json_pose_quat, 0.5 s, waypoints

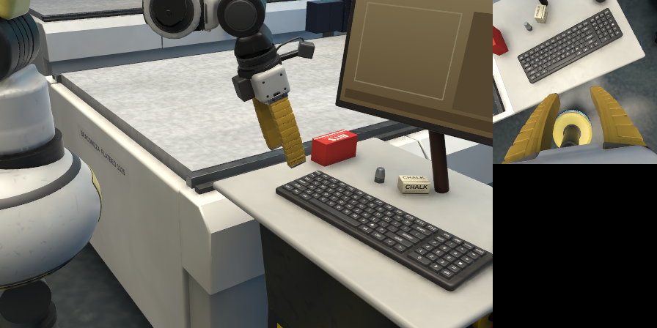R 426 -264 182, 31 -8 -95, -23 -97 1, 64. Camera -117 -939 553, 51 75 -41, 83 -56 1
{"arm": {"position": [0.426, -0.264, 0.182], "rotation": [0.022, 0.981, -0.112, 0.158], "gripper": 0.064}}

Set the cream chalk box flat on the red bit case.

{"arm": {"position": [0.610, -0.245, 0.116], "rotation": [0.062, 0.931, -0.205, 0.296]}}
